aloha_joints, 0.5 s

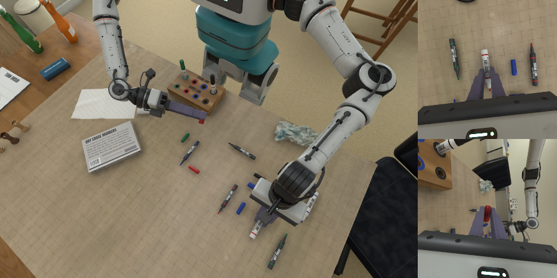R joints 100 2 -135 62 28 63 173, 441 160 996, -42 85 -32, 18 42 89, 16. L joints 76 62 -79 71 81 -71 12, 577 487 886, 27 2 -96, 5 -100 0, 16. Torso joints 367. Camera 698 436 1598, -31 -31 -90, -61 79 -7
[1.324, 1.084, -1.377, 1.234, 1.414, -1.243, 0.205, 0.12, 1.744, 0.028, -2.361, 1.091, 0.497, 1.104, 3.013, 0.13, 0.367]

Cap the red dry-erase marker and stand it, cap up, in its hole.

[1.373, 1.102, -1.370, 1.292, 1.431, -1.313, 0.259, 0.00, 1.677, 0.056, -2.306, 1.201, 0.509, 1.050, 2.894, 0.00, 0.368]
